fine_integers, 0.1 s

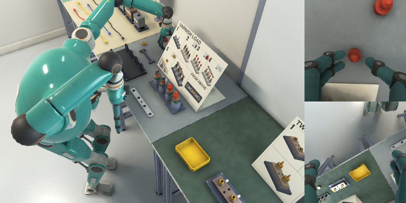R 328 -292 362, 0 0 -100, 0 100 0, 126, tips 0 -75 146, 12 74 147, -12 74 147. L 518 487 41, 1 0 -100, 88 48 1, 36, tips 0 27 145, 12 -26 146, -12 -27 146. Base. Camera 479 -905 1144, -4 65 -76, 100 1 -4
32810,-29233,36215,12,31410,0,12610,0,-7488,14559,1151,7362,14674,-1152,7362,14674,51815,48675,4120,16061,26946,69,3611,0,2703,14509,1151,-2578,14647,-1152,-2658,14628,0,0,0

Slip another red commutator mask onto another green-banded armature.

32807,-29260,36216,16,31409,-4,12610,0,-7487,14560,1152,7360,14675,-1151,7360,14675,51793,48615,2303,16058,26920,91,3209,0,2477,14469,1152,-2302,14606,-1151,-2504,14619,2,-12,1
